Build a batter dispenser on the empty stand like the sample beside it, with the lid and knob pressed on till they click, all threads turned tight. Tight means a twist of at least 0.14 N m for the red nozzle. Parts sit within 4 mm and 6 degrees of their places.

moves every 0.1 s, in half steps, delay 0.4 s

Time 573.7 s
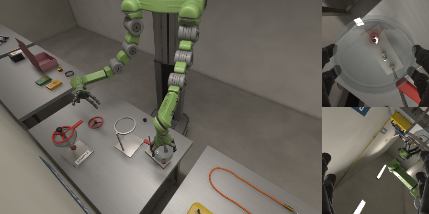C547 R375696440552500414565565539126t519426647i518574647m482574647r482426647e410688529 L496729372499600498401499483106t520560647i518439646m482438646r482560646e520664445

L505496505
L505484505502492502500
L505482507500452502500
L505486507498408500500
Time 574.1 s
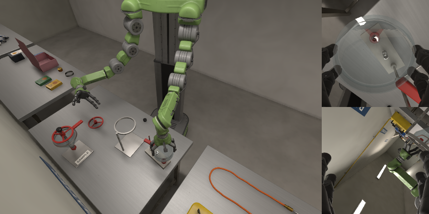C547 R375697440551500414565565539126t519426647i518574647m482574647r482426647e410688529 L496729372499600498401499484106t520560647i518439646m482439646r482560646e520665445

L503494508500384500500
L501498506500380500500
L500500502500380500500
L500502500500380500500
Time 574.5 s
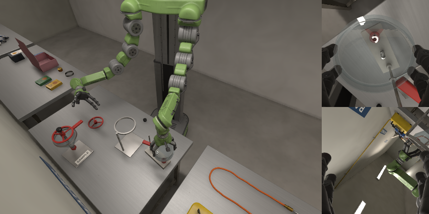C547 R375697438552501414565565540126t519426647i518574647m482574647r482426647e410688530 L496727372499600499408499462105t520560647i518439646m482439646r482560647e520667447

L500498500500380500500
L500498502500378502500
L500498504500378502500
L502498502500380500500
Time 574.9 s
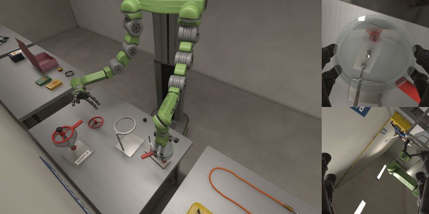C547 R375697439552500414565565539126t519426647i518574647m482574647r482426647e410688530 L496727373500600499469499405105t520560647i518439646m482439646r482560647e520668448

L502498502500380500500
L502500502500380500500
L502498502500380500500
L502498502500380500500
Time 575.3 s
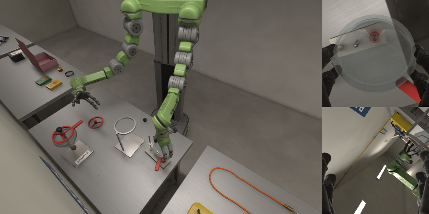C547 R375697439552500414565565539126t519426647i518574647m482574647r482426647e410688530 L496727373500600499553499415105t520560647i518439646m482439646r482560647e520669447

L502498502500378500500
L502498502500386500500
L502504504500428502500
L502512502500472502500
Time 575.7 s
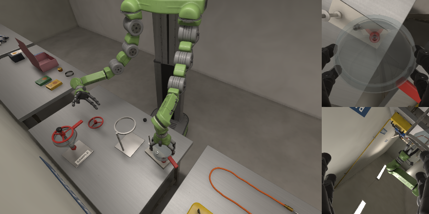C547 R375697439552500414565565539126t519426647i518574647m482574647r482426647e410688530 L496727373501600500599499485105t520560647i518439646m482439646r482560647e519669446

L502524502
L502532502
L503546506500502500500
L503560508
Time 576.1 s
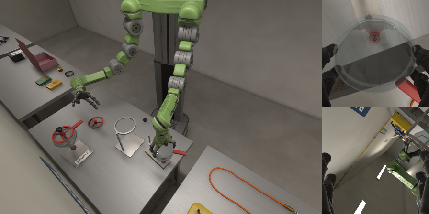C547 R375697439552500414565565539126t519426647i518574647m482574647r482426647e410688530 L496728373500600501588499548105t520560647i518439646m482439646r482560646e519669446

L503562508
hold
L505562505
hold
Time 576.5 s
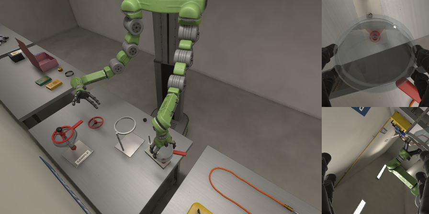C547 R375696440552500414565565539126t519426647i518574647m482574647r482426647e410688530 L496729372501600500587499549106t520561647i518439646m482439646r482561646e519667444

hold
L505562509502550502500
L505562509502598502500
L505562509502622502500
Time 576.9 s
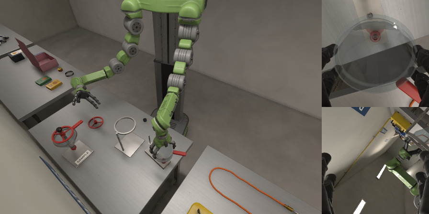C547 R375696440552500414565565539126t519426647i518574647m482574647r482426647e410688529 L495729372501600500587499549106t520561647i518439646m482439646r482561646e519665444

L503562512504620500500
L504562514504594500500
L506562513504564502500
L508562513504548502500
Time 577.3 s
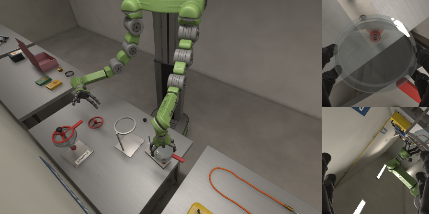C547 R375696440552500414565565539126t519426647i518574647m482574647r482426647e410688529 L495729371502600499600499508106t520561647i518439646m482439646r482561646e519666444

L501506492502490500500
hold
L499510490498486500500
hold
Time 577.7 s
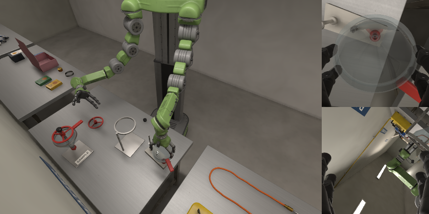C547 R375696440552500414565565539126t519426647i518574647m482574647r482426647e410688529 L495729371501600498588498452106t520561647i518439646m482439646r482561646e519667444

hold
L508500517
L511488525
L508476519
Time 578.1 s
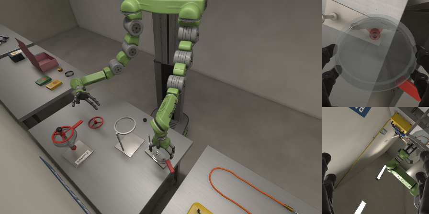C547 R375697438552500414565565540126t519426647i518574647m482574647r482426647e410688529 L495729370502600500592498460106t520561647i518439646m482439647r482561646e518665443

L505464509
L497444510500506500500
L490424513500512500500
L476408519500520500500
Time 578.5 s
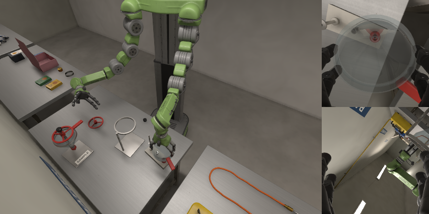C547 R375697439551500414565565539126t519426647i518574647m482574647r482426647e410688530 L496727373501600499591498460105t520561647i518439646m482439646r482561646e519669447

L469402526500526500500
L463398529500532500500
Re498500496 L461398531502534500500e476432503
R502500502 L459396531502536498500
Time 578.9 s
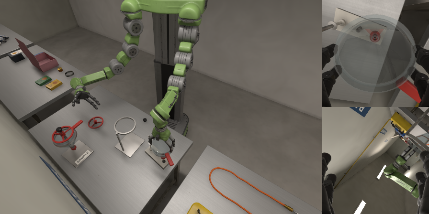C547 R375697439552500414565565539126t519426647i518574647m482574647r482426647e410688530 L494715375501600498589498455105t520561647i518439646m482439646r482561646e519669448

L458398533502538498500
L454404536500544500500
L450408538500552500500
L443420543500566498500
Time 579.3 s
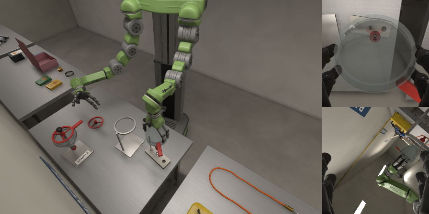C547 R375697439552500414565565539126t519426647i518574647m482574647r482426647e410688530 L486695380501600498577498436105t520561647i518439646m482439646r482561646e515660449

Re498500498 L437432548502576498500e473410527
Re498502498 L437450548502584500500e473432525
Re498502498 L437468546500586500500e472464521
L441488543500586500500e469494514
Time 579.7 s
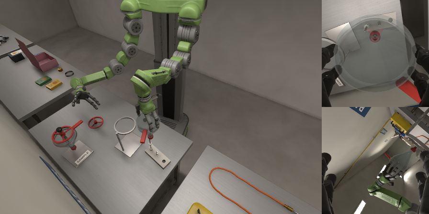C547 R375697439552500414565565539126t519426647i518574647m482574647r482426647e410688530 L476675388501600497550497414105t520561647i518439646m482439646r482561646e510644452

L443494543500586500500e469500514
L444500541500586500500e469500514
L442500541500586498500e469496514
L443500543500586498500e467502510
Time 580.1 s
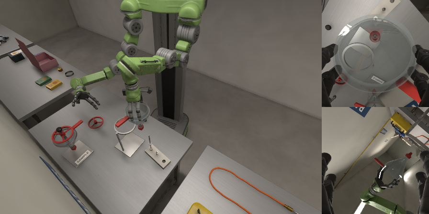C547 R375697439552500414565565539126t519426647i518574647m482574647r482426647e410689530 L462667397500600497492497400105t520561647i518439646m482439646r482561646e505631458

L445500543500586500500
L444506541500588500500e469506512
L448514536500584500500
L465544526500566500500
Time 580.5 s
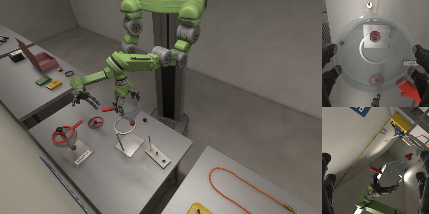C547 R375697439552500414565565539126t519426647i518574647m482574647r482426647e410689530 L450667405500600498435498424105t520561647i518439646m482439646r482561646e499630462

L482574514500546502500
L497600506500524502500
L502604502
L504598500e504562503
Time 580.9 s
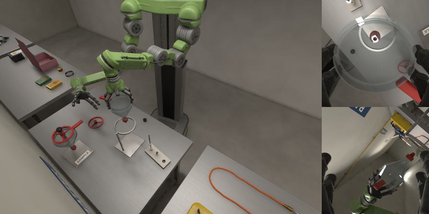C547 R375697439552500414565565539126t519426647i518574647m482574647r482426647e410690530 L438669413499600498403499475105t520561647i518439646m482439646r482561646e492631465

L504586502
L502564502
L502548502
L504524502
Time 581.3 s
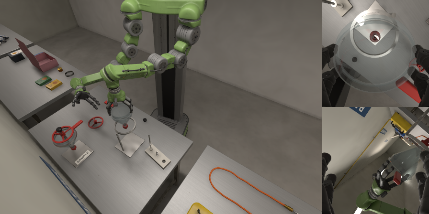C547 R375697439552500414565565539126t519426647i518574647m482574647r482426647e410690530 L436690414499600498401499490105t520561647i518439646m482439646r482561646e492644466

L504508502
hold
hold
hold
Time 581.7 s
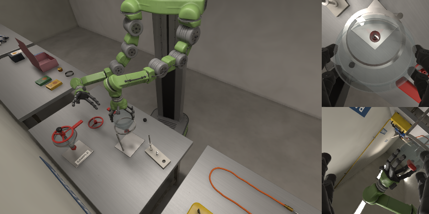C547 R375697439552500414565565539126t519426647i518574647m482574647r482426647e410690530 L436703414499600498401498489105t520561647i518439646m482439646r482561646e493652467

hold
L504498502
L506498501
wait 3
L502498500
L503500496502498500500
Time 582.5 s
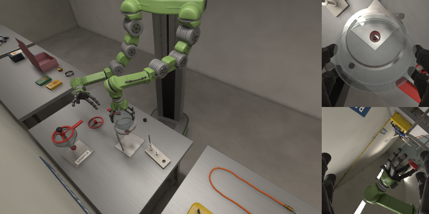C547 R375697439552500414565565539126t519426647i518574647m482574647r482426647e410690530 L436703414498600498401498489105t520561647i518439646m482439646r482561646e493654467

L505502491504496500500
L505504489506496499500
L503506492504496500500
L504506498
L504508502
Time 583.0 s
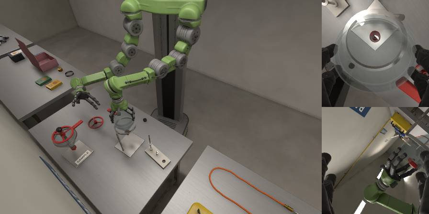C547 R375697439552500414565565539126t519426647i518574647m482574647r482426647e410690530 L436704413499600499401499488105t520561647i518439646m482439646r482561646e493653467

L504508502
L504510502
L504510502
L502510502
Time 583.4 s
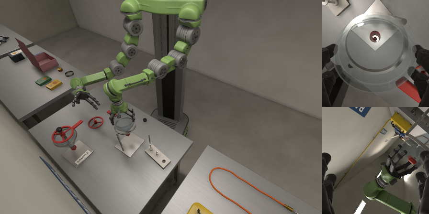C547 R375697439552500414565565539126t519426647i518574647m482574647r482426647e410690530 L436706412499600501401500486105t520561647i518439646m482439646r482561646e492652464

L502510502
L502508502
L504508503
L504508503
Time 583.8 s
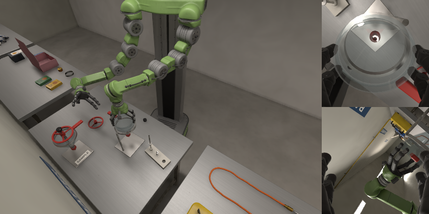C547 R375697439552500414565565539126t519426647i518574647m482574647r482426647e410690530 L436708412499600501401500486105t520561647i518439646m482439646r482561646e492654465

L504510502
L504510502
L504508502
L502510502
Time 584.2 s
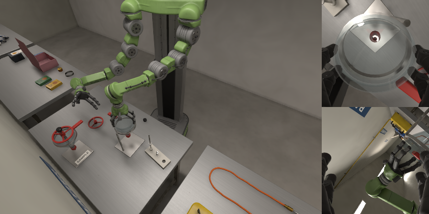C547 R375697439552500414565565539126t519426647i518574647m482574647r482426647e410690530 L436710412499600501401500486105t520561647i518439646m482439646r482561646e492655465

L502510502
L504510502
L504508502
L504504502
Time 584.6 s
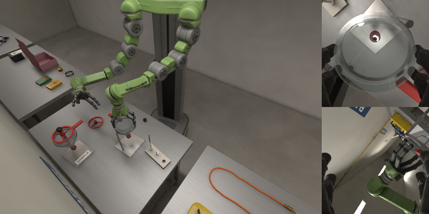C547 R375697439552500414565565539126t519426647i518574647m482574647r482426647e410690530 L436713412499600501401500486105t520561647i518439646m482439646r482561646e492656465

hold
hold
L504500502
L502498502t499459499i500561490m500562490r500438490
